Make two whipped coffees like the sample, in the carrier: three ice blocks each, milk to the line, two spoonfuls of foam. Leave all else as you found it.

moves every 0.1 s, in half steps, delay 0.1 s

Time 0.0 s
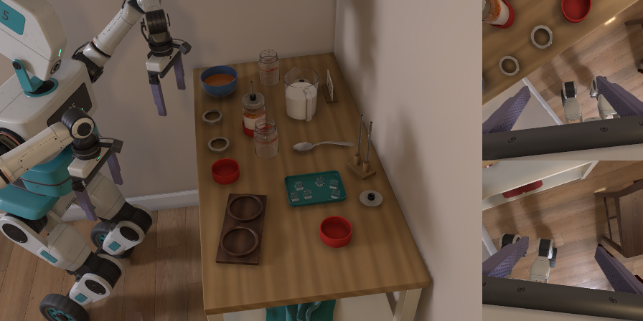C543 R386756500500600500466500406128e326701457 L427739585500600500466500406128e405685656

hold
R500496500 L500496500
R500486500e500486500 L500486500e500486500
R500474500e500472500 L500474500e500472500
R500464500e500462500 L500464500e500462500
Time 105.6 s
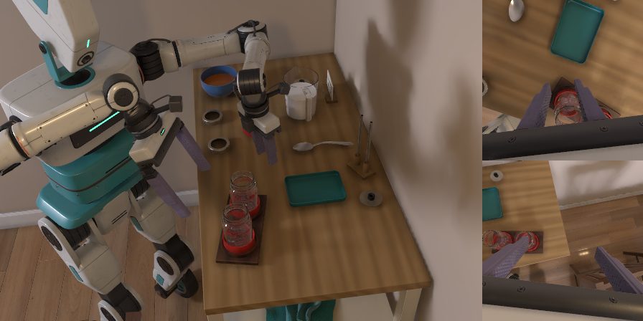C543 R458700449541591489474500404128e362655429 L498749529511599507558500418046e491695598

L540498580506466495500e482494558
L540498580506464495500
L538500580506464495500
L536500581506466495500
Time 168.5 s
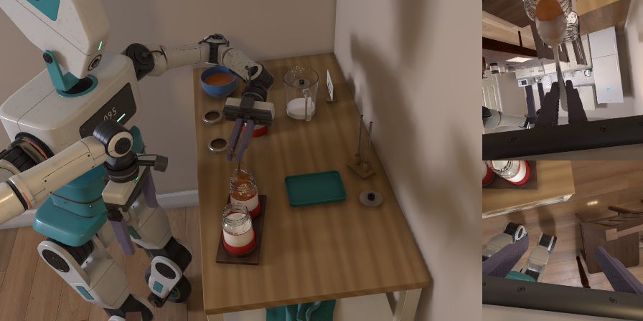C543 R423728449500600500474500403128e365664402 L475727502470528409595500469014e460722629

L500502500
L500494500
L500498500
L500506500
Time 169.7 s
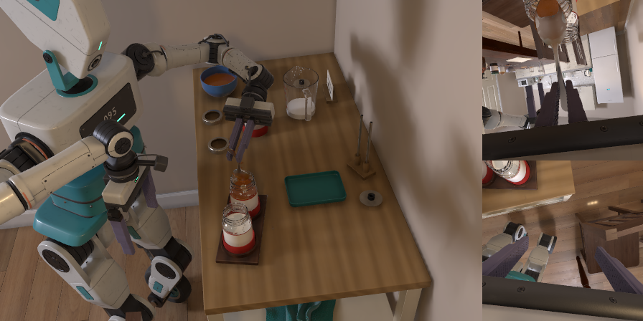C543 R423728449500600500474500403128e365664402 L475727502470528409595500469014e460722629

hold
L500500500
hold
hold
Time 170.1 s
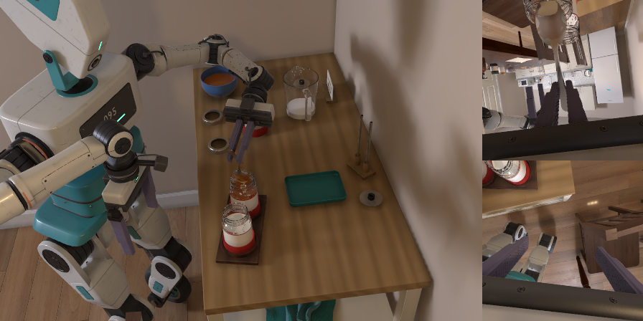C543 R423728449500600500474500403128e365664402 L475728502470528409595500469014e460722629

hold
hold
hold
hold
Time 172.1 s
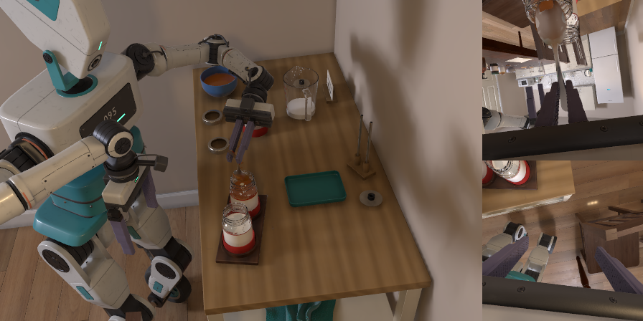C543 R423728449500600500474500403128e365664402 L475728502470528409595500469014e460722629

hold
hold
hold
hold
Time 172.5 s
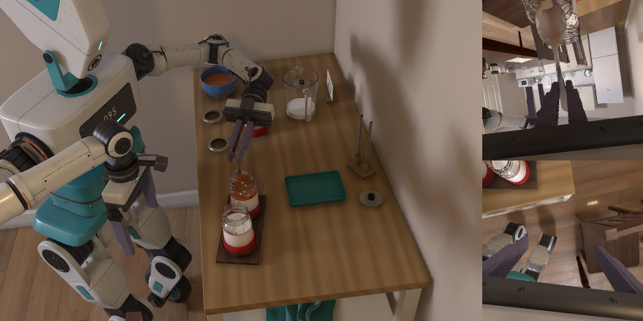C543 R423728449500600500474500403128e365664402 L475728502470528409595500469014e460722629

hold
hold
hold
hold
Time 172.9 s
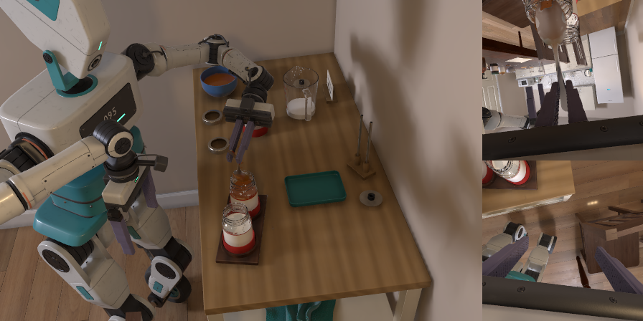C543 R423728449500600500474500403128e365664402 L475728502470528409595500469014e460722629

hold
hold
hold
hold
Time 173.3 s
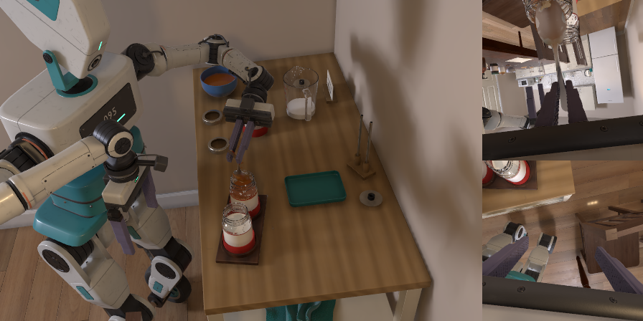C543 R423728449500600500474500403128e365664402 L475728502470528409595500469014e460722629

hold
hold
hold
hold
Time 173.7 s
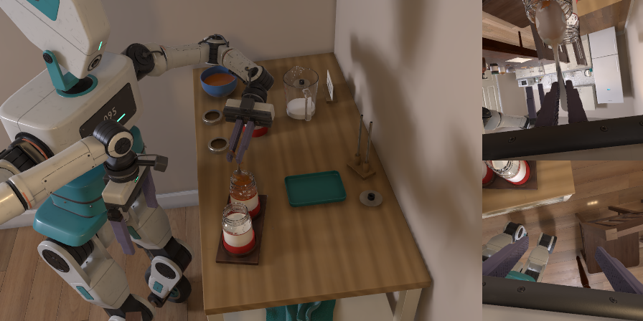C543 R423728449500600500474500403128e365664402 L475728502470528409595500469014e460722629

hold
hold
hold
hold
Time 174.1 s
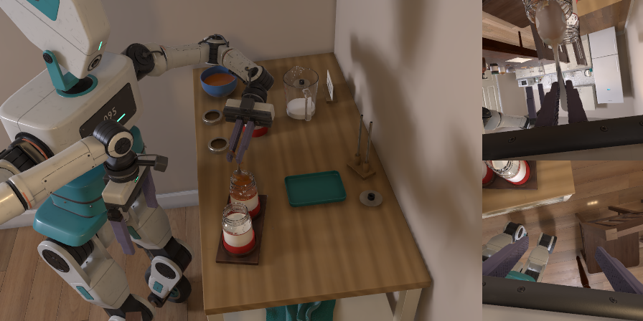C543 R423728449500600500474500403128e365664402 L475728502470528409595500469014e460722629

hold
hold
hold
hold
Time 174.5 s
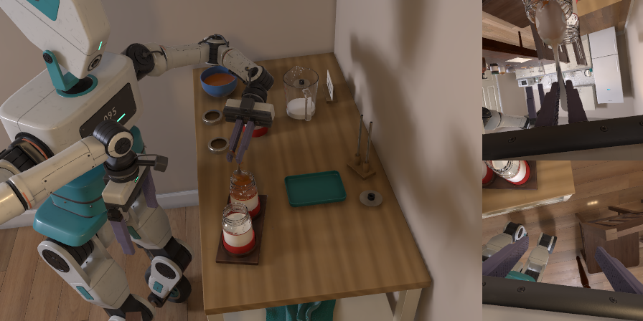C543 R423728449500600500474500403128e365664402 L475728502470528409595500469014e460722629

hold
hold
L497502492508500497500
L494508483517500494500
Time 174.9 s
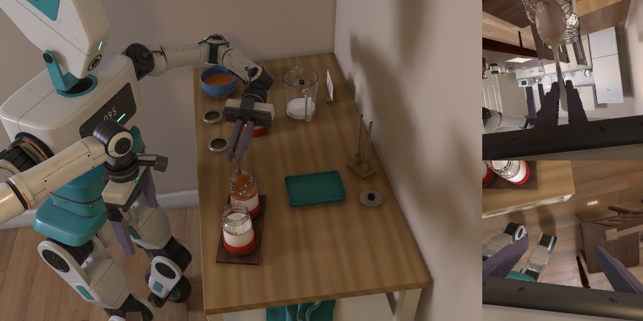C543 R423728449500600500474500403128e365664402 L475728502470529409595500469014e460722629

L489514471531500489500
L486518463543500486500
L488518459549500485500
L488518461549498485500
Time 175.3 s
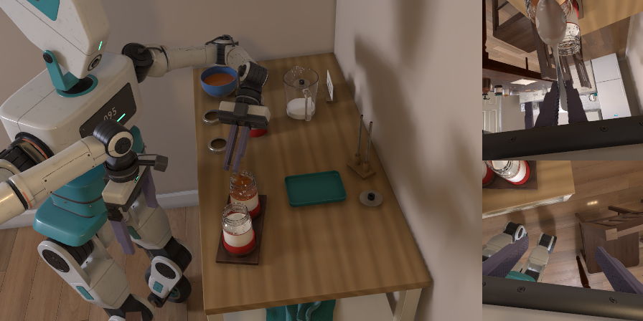C543 R423728449500600500474500403128e365664402 L472732494474558423595500468014e472717615

L490518463549498483500
L491520467549498483500e549446386
L491524475549498483500e535446392
L494526483547500483500e523448393
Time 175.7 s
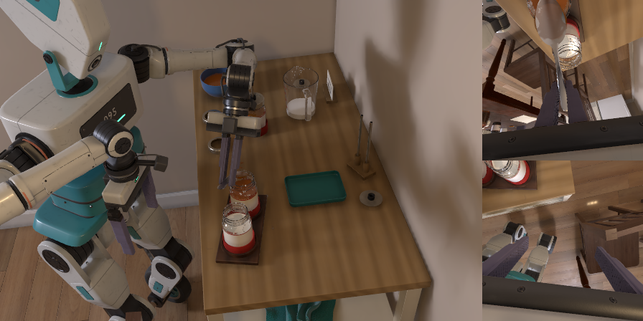C543 R423728449500600500474500403128e365664402 L470736487483582446595500469014e481709597

Re498502500 L495524490545500485500
L496520500541498486500
L500512522527496489500
L503510548516494496500
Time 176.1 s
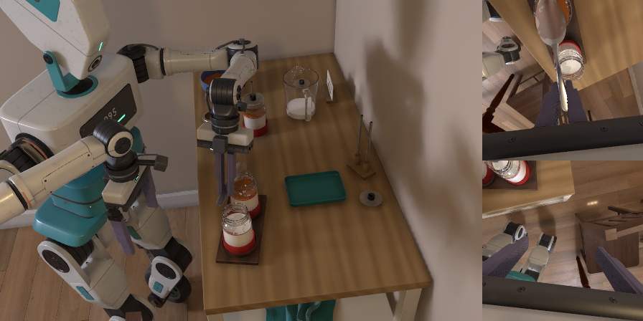C543 R423728449500600500475500403128e365664402 L469741486493597475595499470014e484698575

L504504562506494499500
L505502566502494500500
L504500580502492500500
L506500596502490502500
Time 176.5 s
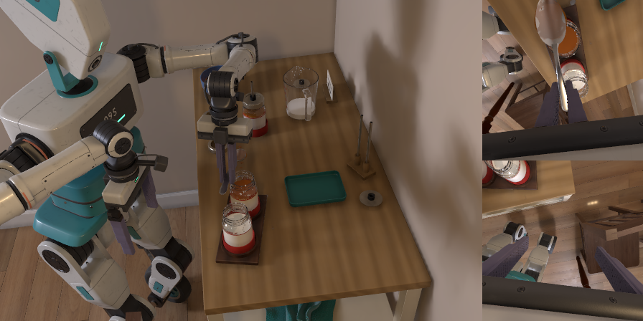C543 R423728449500600500475500403128e365664402 L470742500496598479597499475014e484697583

L509500606502488502500
L509500608500488502500
L507500608500488502500
L507500608502488500500
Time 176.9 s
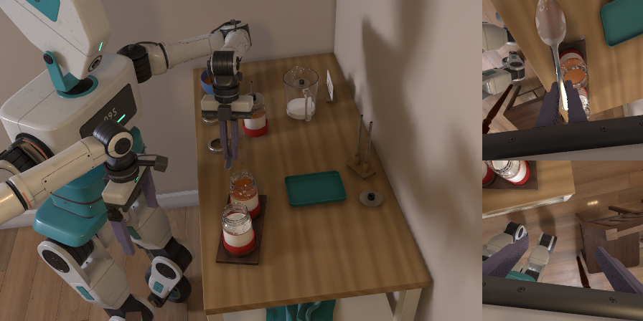C543 R423728449500600500474500403128e365664402 L472742523497598478599499484014e479699606

L509500608502488500500
L509500608502488502500
L509500608502488502500
L507500610502488500500
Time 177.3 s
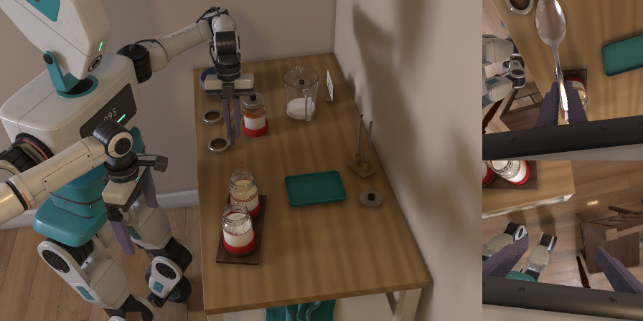C543 R423728449500600500474500403128e365664402 L474742547499598479600500494014e464699630

L505500610500490500500
L505500608500488500500
L505500608502488500500
L501502608502488500500
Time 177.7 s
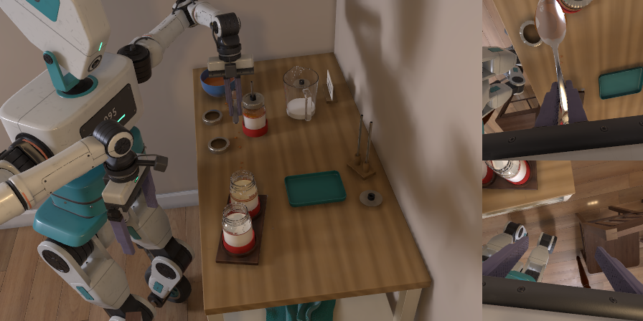C543 R423728449500600500474500403128e365664402 L475742572501598478600499503014e441696648

L497504609500488502500e397496531
L493502609500488502500
L487504608500488500500
L479506605500490500500
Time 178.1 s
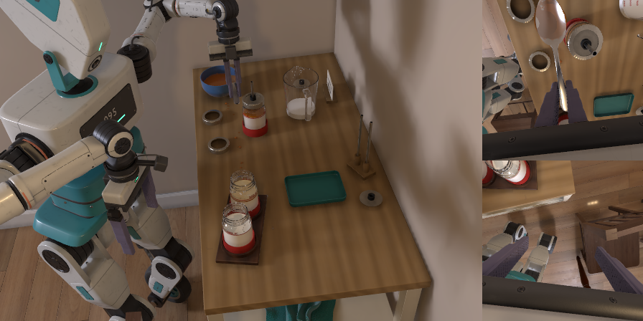C543 R423728449500600500474500403128e365664402 L474743596503597477599500511014e417694655

L472512603500492500500
L472520601498492498500e417508492
L472528597496494498500e429518491
L472536595496498500500
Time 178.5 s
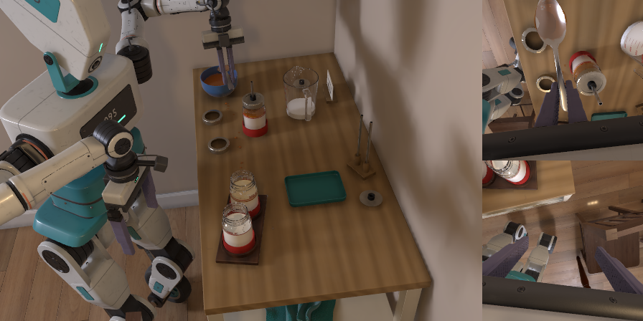C543 R423728449500600500474500403128e365665402 L468747618505597475598500518014e396695655

L473546591496500500500
L474548583496502498500
L480538564498502498500
L488526543
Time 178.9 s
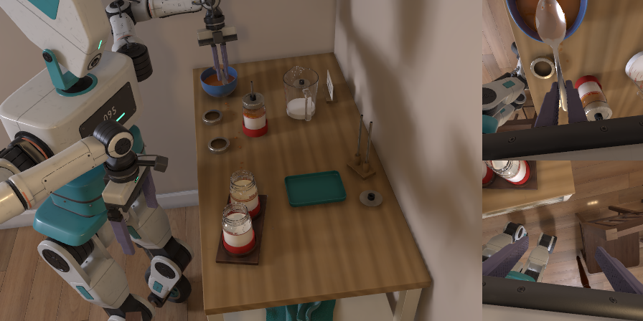C543 R423728449500600500474500403128e365664401 L462756638506595470598500518014e385698653

L496512521500500500500
hold
L500500500
hold
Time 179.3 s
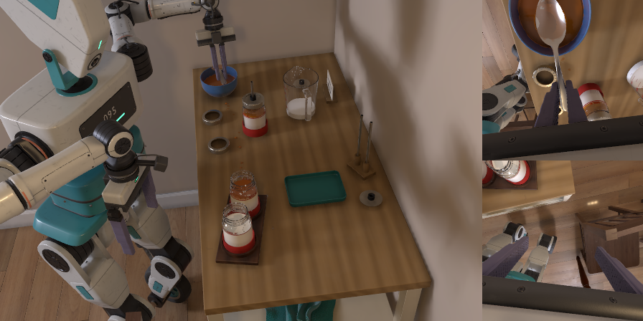C543 R423728449500600500474500403128e365664401 L461759641506595469598500517014e383699652

hold
hold
hold
hold
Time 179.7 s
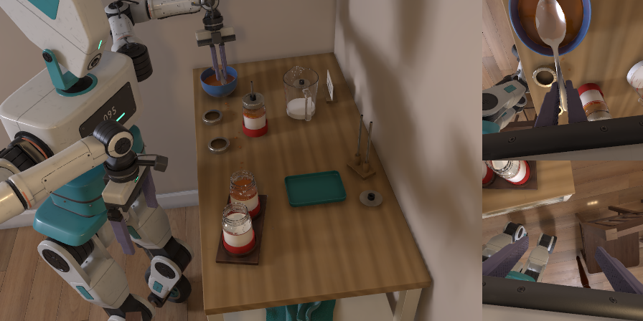C543 R423728449500600500474500403128e365664401 L461759641506595470598500518014e383699652

hold
hold
hold
hold
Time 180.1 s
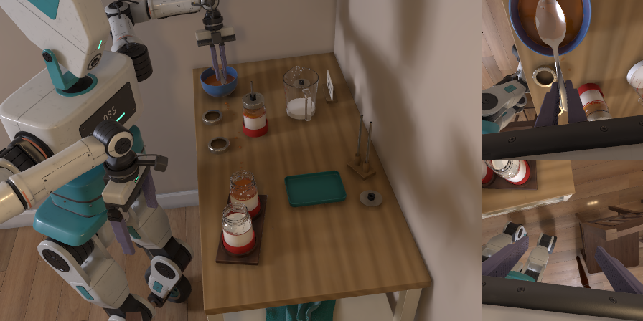C543 R423728449500600500474500403128e365664401 L461759641506595470598500518014e383699652

hold
L498500504492500499500
L499502506481500496500
L497502512469502493500
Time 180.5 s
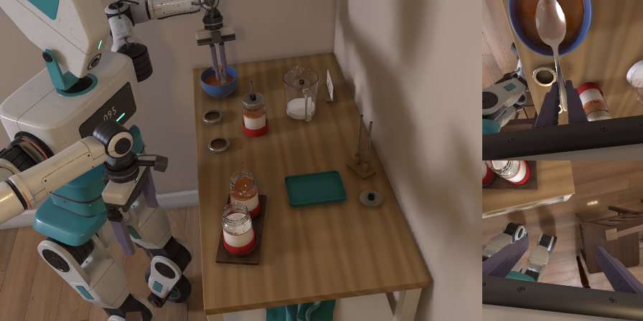C543 R423728449500600500474500403128e365664401 L461759642507594465598500518014e383699652

L496504517459502492500
L496514517461500494500
L497524514472500497500
L499530510484500498500
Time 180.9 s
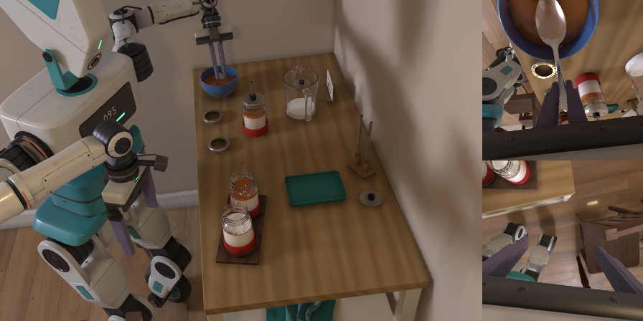C543 R423728449500600500474500403128e365664401 L460761645511580440599499517014e385705652

L499534508
L499534508508500501500
L497532508519500504500e494502499
L498524504529500505500
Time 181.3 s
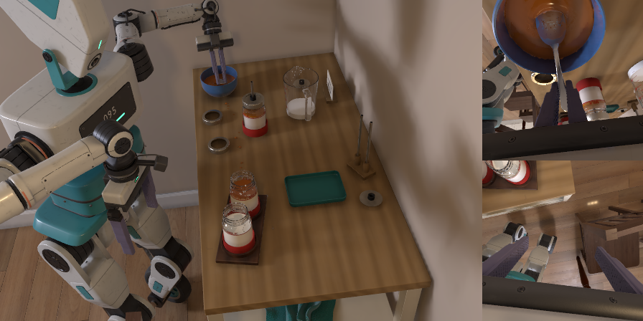C543 R423728449500600500474500403128e365664401 L460768647511579440599500517014e387708653

L500516502539500506500
L500510496547500507500
L503508490549500507500
L503510490549500509500e500462502
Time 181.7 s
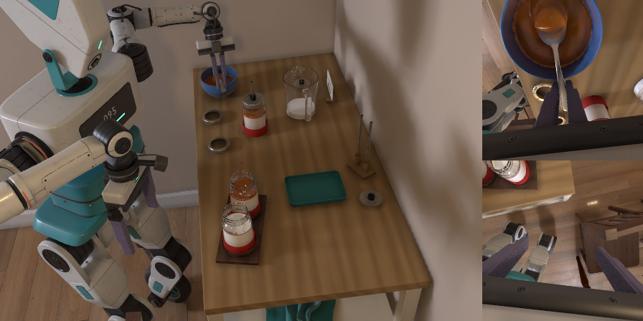C543 R423728449500600500474500403128e365664402 L460772647506594467599500517014e384703652

L501510492545500509500e511468505
L501504494535500504500e517478504
L502498496522500502500
L500496498510500503500
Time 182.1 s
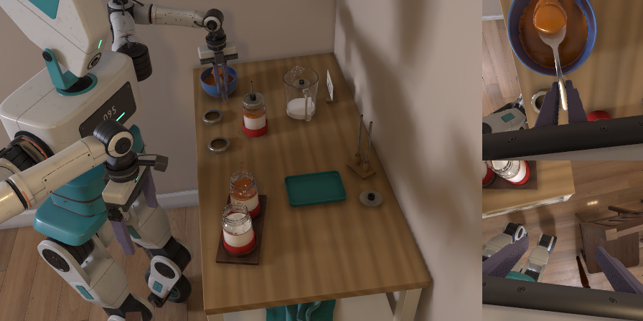C543 R423728449500600500474500403128e365663401 L461773645501600497599499517014e385696653

L500496500
L500496502
L500496500
L500496500
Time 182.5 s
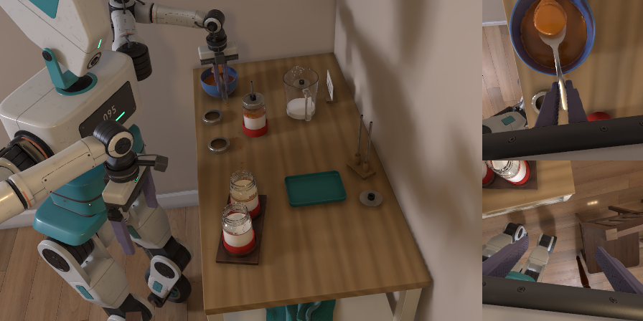C543 R423728449500600500474500403128e365663401 L461773645500600500599500517014e387695653

L500496500
L498496500
L498496498
L500496498
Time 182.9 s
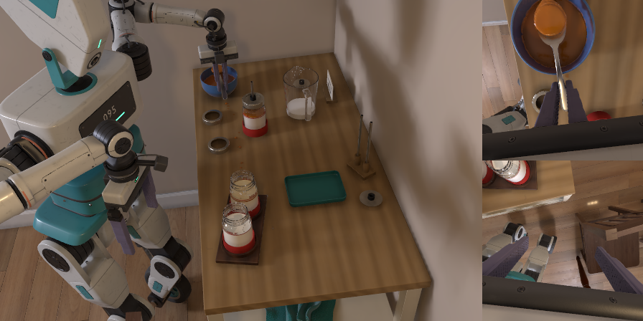C543 R423728449500600500474500403128e365663401 L460772645500600500599500517014e386695653

L500496500
L500494500
L500494500498498498500
L500494500
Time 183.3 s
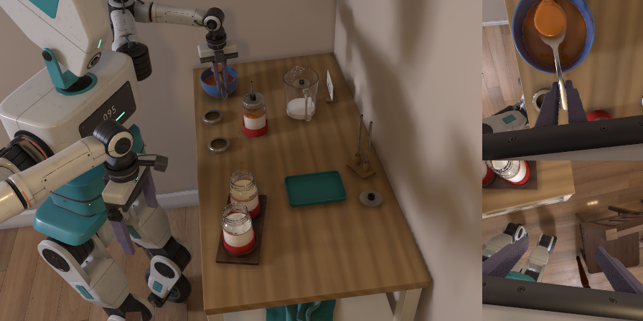C543 R423728449500600500474500403128e365663401 L461771645500600499599500517014e386694653

L500494500498500500500
L500494500496500500500
L500496498
L500496498498500498500
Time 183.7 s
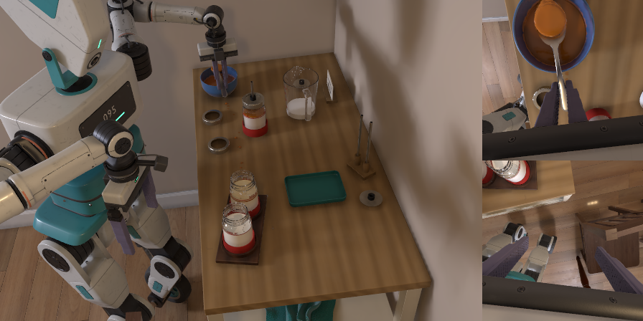C543 R423728449500600500474500403128e365663401 L461770645501600497598500517014e386695653

L500494500
L502494500498500500500
L502496500
L500496500
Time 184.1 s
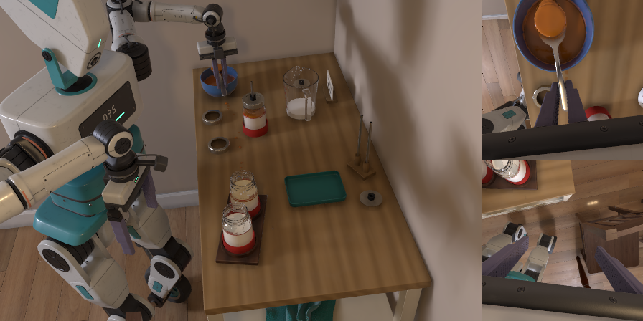C543 R423728449500600500474500403128e365663401 L461769645501600495598500517014e385695653

L500496500
L500496498
hold
L500498500
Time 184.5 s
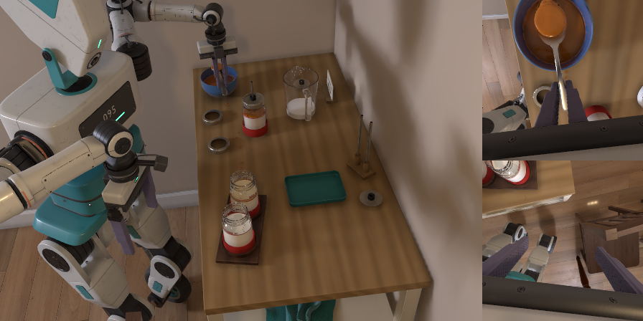C543 R423728449500600500474500403128e365663401 L461768644501600495598500517014e385695653

L498496500
hold
L500500500
hold
